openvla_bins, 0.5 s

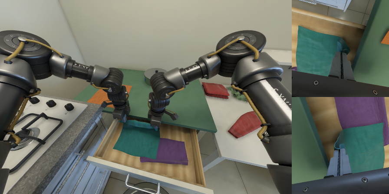R 57 165 557, 0 75 66, -22 65 -73, 2. L -132 138 591, 0 75 66, 22 -64 73, 2. Base. Head -1 41. Camera 1319, 0 -75 -66

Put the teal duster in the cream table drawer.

127 148 127 128 126 128 7 126 150 129 128 128 128 7 128 128 128 128 128
